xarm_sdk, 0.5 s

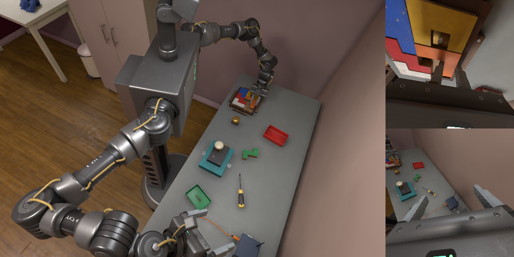R 324 -520 508, 71 48 -52, 68 -65 33, 110. L 480 406 35, -10 -33 -94, 96 -28 -1, 27. Base. Camera 277 -649 1173, -11 55 -83, 98 22 2
right.set_servo_cartesian([324.4, -519.6, 507.6, 147.6, -51.8, 73.0])
right.set_gripper_position(850)
left.set_servo_cartesian([480.5, 406.4, 35.2, -179.6, 20.1, 73.6])
left.set_gripper_position(209)
base.move(0.0, 0.0, 0.0)

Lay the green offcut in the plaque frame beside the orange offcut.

right.set_servo_cartesian([324.8, -519.6, 507.5, 147.6, -51.8, 73.0])
left.set_servo_cartesian([481.1, 403.8, 53.3, -179.9, 19.9, 73.0])
left.set_gripper_position(258)
